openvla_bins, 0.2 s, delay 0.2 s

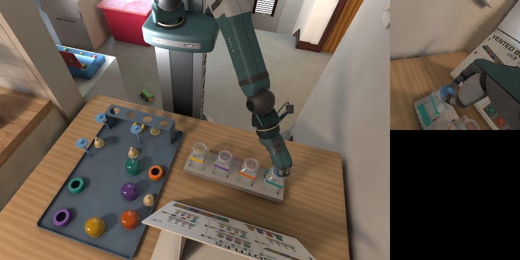R 268 122 745, 24 58 78, 20 76 -62, 11, tips 16 28 125, 16 64 126, 7 45 66. Base. Camera 812, 2 -60 -80

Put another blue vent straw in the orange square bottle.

97 122 130 128 130 134 25 128 128 128 128 128 128 128 128 130 128 128 128
